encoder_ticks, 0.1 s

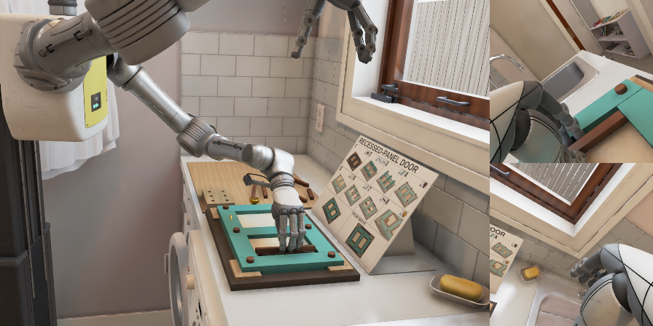R joints 79 74 -38 94 -104 96 -141, 626 -316 528, 0 0 -100, 99 -10 0, 104, tips 9 -10 133, 25 112 135, 7 113 135, -11 113 131. L joints 43 16 -53 87 66 -46 -27, 602 -139 55, 5 -31 -95, -15 94 -31, 13, tips 16 -34 135, 26 -63 136, 6 -64 135, -12 -63 131. Torso joints 915. Base. Camera 424 -1147 560, 7 96 -28, 100 -6 5
2949,2894,1619,3114,862,3135,449,104,9,-10,133,25,112,135,7,113,135,-11,113,131,2532,2225,1451,3032,2795,1522,1735,13,16,-34,135,26,-63,136,6,-64,135,-12,-63,131,915,0,0,2048

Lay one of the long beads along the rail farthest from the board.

2948,2895,1619,3113,862,3135,448,104,9,-10,133,25,112,135,7,113,135,-11,113,131,2531,2211,1454,3016,2804,1542,1717,23,15,-29,134,25,-70,135,6,-68,135,-12,-69,131,915,0,0,2048
